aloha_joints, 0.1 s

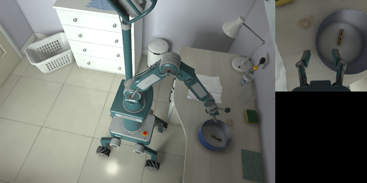R joints -1 26 114 152 -7 35, 586 -2 899, 56 -5 -83, -12 -99 -2, 46. Base. Camera 227 -675 2079, -14 52 -84, 97 26 0
[-0.015, 0.462, 1.985, 2.646, -0.117, 0.617, 0.66, 0.000, 0.000, 0.000]

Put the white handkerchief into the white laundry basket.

[-0.113, 0.428, 2.012, 2.649, -0.117, 0.613, 0.66, 0.000, 0.000, 0.000]
